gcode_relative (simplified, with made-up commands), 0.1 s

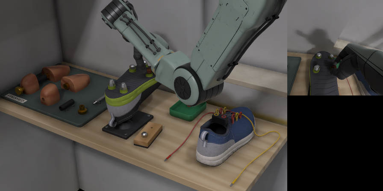R 565 -318 975, 14 -8 -99, -52 -85 0, 3, tips 20 40 148, 22 72 150, 8 52 87, -14 49 77. Camera -183 850 1647, 48 -73 -49, -85 -53 -4

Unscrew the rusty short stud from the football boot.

G91 G1 X0.0 Y-0.4 Z0.1 A0.3 B0.3 C8.7 S0.0
M100 (middle) 0.0 -0.2 -1.5
M100 (ring) 0.0 0.0 -1.3
